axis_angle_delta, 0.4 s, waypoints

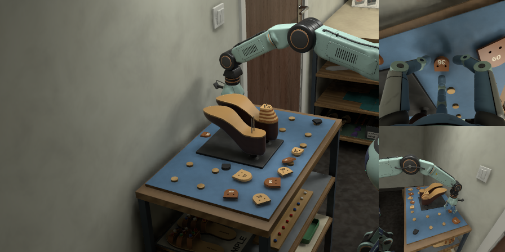R 662 -105 39, 1 0 -100, -71 -71 -1, 50, tips 0 -33 147, 29 17 146, -28 16 147. Base. Camera -188 1582 1001, 47 -75 -47, -86 -50 -7

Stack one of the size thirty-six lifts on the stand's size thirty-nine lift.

position: 0.0 0.0 -1.0; rotation: 0.03 0.16 -0.99 0.1; gripper: 3.8; thumb: 0.0 0.6 -0.2; index: -0.7 -0.5 -0.2; middle: 0.7 -0.5 -0.2
base: 0.0 0.0 0.0
